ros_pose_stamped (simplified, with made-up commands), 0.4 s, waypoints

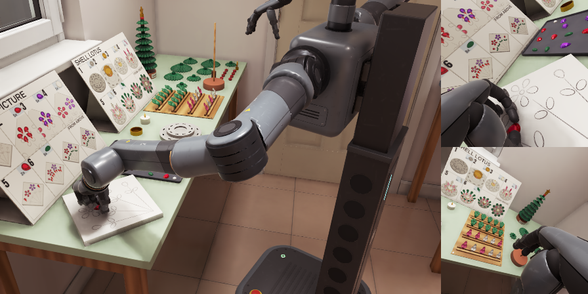R 418 -299 1096, 0 1 -100, 100 0 0, 96, tips 17 -13 122, 29 106 123, 6 107 125, -18 107 121. L 460 507 777, -1 -7 -100, -99 16 0, 4, tips 17 -30 108, 25 -57 109, 6 -44 65, -13 -42 58. Camera -252 1021 1455, 46 -73 -50, -83 -55 3
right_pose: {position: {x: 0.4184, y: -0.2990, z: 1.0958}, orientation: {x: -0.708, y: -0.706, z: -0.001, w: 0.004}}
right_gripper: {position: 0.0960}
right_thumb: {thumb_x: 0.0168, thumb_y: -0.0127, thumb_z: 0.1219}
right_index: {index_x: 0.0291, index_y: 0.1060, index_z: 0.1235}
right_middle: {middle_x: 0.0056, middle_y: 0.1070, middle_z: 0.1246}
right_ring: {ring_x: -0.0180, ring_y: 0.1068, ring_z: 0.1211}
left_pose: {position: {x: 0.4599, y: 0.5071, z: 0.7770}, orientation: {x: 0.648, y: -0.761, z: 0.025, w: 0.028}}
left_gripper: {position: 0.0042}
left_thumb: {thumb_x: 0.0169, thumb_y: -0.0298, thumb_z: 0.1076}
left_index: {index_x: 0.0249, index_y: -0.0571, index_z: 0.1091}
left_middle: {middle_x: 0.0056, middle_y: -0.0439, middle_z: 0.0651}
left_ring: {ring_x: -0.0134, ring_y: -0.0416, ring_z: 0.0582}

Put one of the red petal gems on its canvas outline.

right_pose: {position: {x: 0.4185, y: -0.2991, z: 1.0957}, orientation: {x: -0.708, y: -0.706, z: -0.001, w: 0.004}}
left_pose: {position: {x: 0.4600, y: 0.5071, z: 0.7769}, orientation: {x: 0.648, y: -0.761, z: 0.025, w: 0.028}}
left_gripper: {position: 0.0056}
left_thumb: {thumb_x: 0.0169, thumb_y: -0.0284, thumb_z: 0.1077}
left_index: {index_x: 0.0248, index_y: -0.0582, index_z: 0.1094}
left_middle: {middle_x: 0.0056, middle_y: -0.0439, middle_z: 0.0650}
left_ring: {ring_x: -0.0133, ring_y: -0.0416, ring_z: 0.0581}
